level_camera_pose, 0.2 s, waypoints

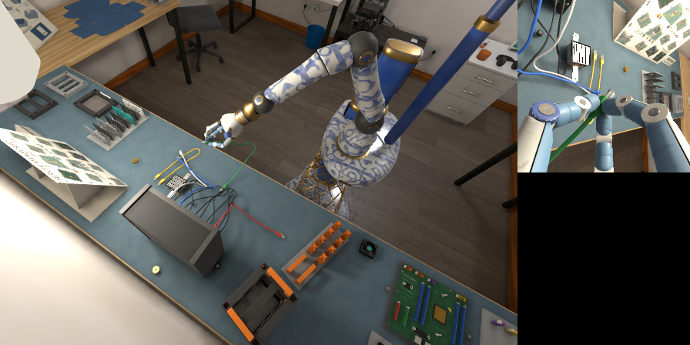R -138 717 577, -76 62 -17, -49 -38 78, 7, tips 0 -14 146, 6 4 143, -12 7 146. Base. Camera 953, 6 85 52, 100 -7 0
R465679394424562483451462578007t500500500i500500500m500500500 B500500500

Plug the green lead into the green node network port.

R467667390426563474442462572000t500505497i499499499m504493497
